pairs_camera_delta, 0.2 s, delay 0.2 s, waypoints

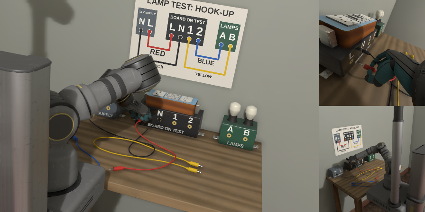R -70 56 1393, -4 67 75, 96 24 -17, 2, tips 15 28 90, 16 47 92, 6 38 52. Base. Camera 596, 13 -93 -35

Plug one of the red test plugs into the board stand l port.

position x=+1 y=+0 z=+3 rotation rx=+0.3 ry=+0.6 rz=+0.0 grip=-2 thumb thumb_x=+1 thumb_y=+6 thumb_z=-2 index index_x=+0 index_y=-5 index_z=-2 middle middle_x=+0 middle_y=+0 middle_z=+0 | base forward=+0 left=+0 turn_left=+0.0
